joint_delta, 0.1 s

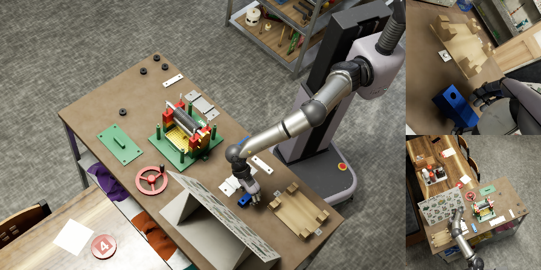R joints 121 54 -65 65 -102 78 44, 262 -620 32, 2 -6 -100, 93 37 -1, 45, tips 12 11 104, 17 68 105, 3 69 105, -11 69 102. Torso joints 765. Base. Camera 876 -1190 1646, -48 27 -84, 41 91 6

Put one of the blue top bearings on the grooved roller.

R500500500501500499500495t500507500i500495500m500495501r500500500 B500500500
